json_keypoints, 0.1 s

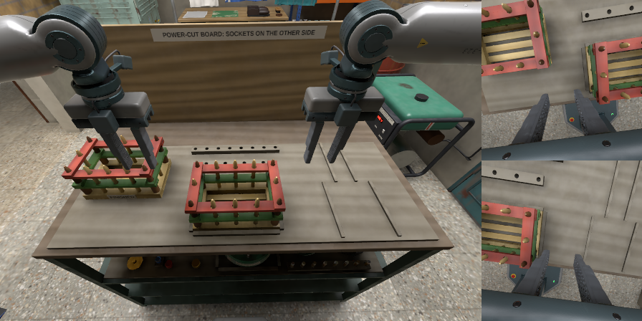R 490 -207 238, 0 1 -100, 0 -100 -1, 46. L 480 215 240, 0 0 -100, 0 -100 0, 46. Base. Camera 149 -17 593, 68 -1 -73, -2 -100 -1
{"right": {"points": [489.6, -208.0, 358.2, 489.7, -174.0, 238.5, 489.7, -239.6, 237.8]}, "left": {"points": [480.5, 214.9, 360.3, 480.5, 181.9, 240.2, 480.5, 248.3, 240.4]}, "base": [0.0, 0.0, 0.000]}

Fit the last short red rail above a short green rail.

{"right": {"points": [490.2, -213.9, 359.8, 490.2, -181.0, 239.8, 490.2, -246.5, 239.8]}, "left": {"points": [481.2, 216.2, 359.7, 481.1, 183.1, 239.7, 481.1, 249.5, 239.7]}, "base": [0.0, 0.2, 0.000]}
